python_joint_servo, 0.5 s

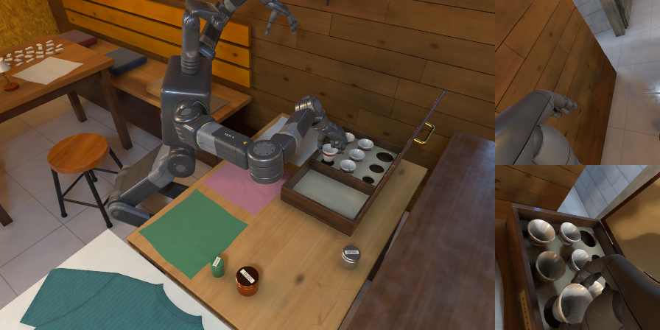R joints 107 49 -94 110 -117 71 -117, 553 -185 95, 0 0 -100, 100 5 0, 49, tips 15 14 125, 24 78 126, 7 78 126, -10 41 64, -21 40 58. L joints 148 67 -91 108 98 -98 41, 420 320 350, 0 0 -100, -100 0 0, 96, tips 15 12 123, 21 -106 124, 4 -106 125, -13 -107 122, -28 -104 102. Torso joints 188. Base. Camera 210 -1150 899, 2 75 -67, 100 -5 -2
right.servo_j([1.861, 0.862, -1.641, 1.916, -2.043, 1.241, -2.047])
right.gripper.move(0.049)
right.move_thumb(0.015, 0.014, 0.125)
right.move_index(0.024, 0.078, 0.126)
right.move_middle(0.007, 0.078, 0.126)
right.move_ring(-0.010, 0.041, 0.064)
right.move_little(-0.021, 0.040, 0.058)
left.servo_j([2.582, 1.175, -1.596, 1.889, 1.702, -1.705, 0.724])
left.gripper.move(0.096)
left.move_thumb(0.015, 0.012, 0.123)
left.move_index(0.021, -0.106, 0.124)
left.move_middle(0.004, -0.106, 0.125)
left.move_ring(-0.013, -0.107, 0.122)
left.move_little(-0.028, -0.104, 0.102)
torso.move(0.188)
base.move(0.000, 0.000, 0.000)

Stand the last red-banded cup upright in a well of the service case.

right.servo_j([1.824, 0.865, -1.655, 1.918, -2.085, 1.211, -2.028])
right.gripper.move(0.045)
right.move_thumb(0.016, 0.017, 0.125)
right.move_index(0.024, 0.077, 0.126)
right.move_middle(0.007, 0.076, 0.125)
right.move_ring(-0.010, 0.040, 0.064)
right.move_little(-0.021, 0.040, 0.057)
